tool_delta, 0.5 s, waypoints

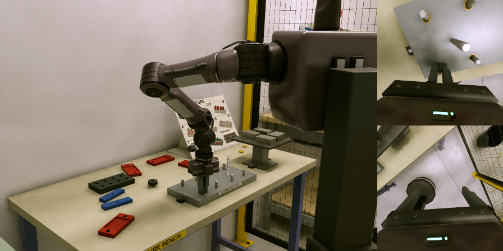R 637 389 1630, 0 100 0, 95 0 31, 110. L 64 605 1364, -1 100 1, 89 0 45, 10. Base. Camera 1500, 0 25 97, 100 -1 0

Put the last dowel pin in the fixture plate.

R500500500 L500500500500501500546 B500500500
